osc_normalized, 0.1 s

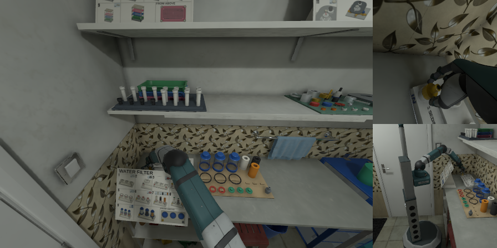R 738 236 68, 0 0 -100, 95 31 0, 10, tips 2 29 124, 28 65 125, 6 44 72. Base. Camera 27 149 847, 83 -23 -50, -27 -96 0

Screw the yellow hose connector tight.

[0.000, 0.000, 0.000, 0.000, 0.000, 0.000, 1.00, 0.011, -0.003, -0.001, -0.018, 0.003, -0.001, 0.000, 0.000, 0.000, 0.000, 0.000, 0.000]
